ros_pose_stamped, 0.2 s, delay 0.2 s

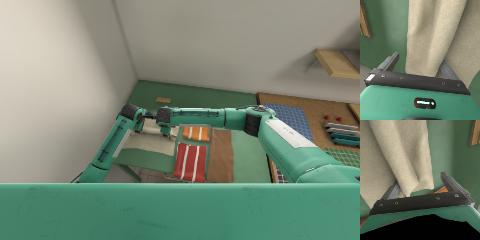R 555 64 819, 35 -2 -94, 92 -19 34, 110. L 579 214 818, 34 -2 -94, -92 18 -34, 110. Base. Head 0 55. Camera 127 1 1505, 57 0 -82, 0 -100 0
right_pose: {position: {x: 0.5549, y: 0.0645, z: 0.8186}, orientation: {x: 0.760, y: 0.626, z: 0.129, w: 0.119}}
right_gripper: {position: 0.1097}
left_pose: {position: {x: 0.5786, y: 0.2141, z: 0.8179}, orientation: {x: -0.627, y: 0.759, z: -0.119, w: 0.127}}
left_gripper: {position: 0.1100}
base: {forward: 0.0000, left: 0.0000, turn_left: 0.000}
head: {pan: 0.000, tilt: 0.961}

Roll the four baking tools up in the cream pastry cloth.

right_pose: {position: {x: 0.5411, y: 0.0670, z: 0.8350}, orientation: {x: 0.761, y: 0.626, z: 0.123, w: 0.112}}
right_gripper: {position: 0.1100}
left_pose: {position: {x: 0.5660, y: 0.2166, z: 0.8359}, orientation: {x: -0.628, y: 0.761, z: -0.109, w: 0.119}}
left_gripper: {position: 0.1099}
base: {forward: 0.0001, left: 0.0001, turn_left: 0.000}
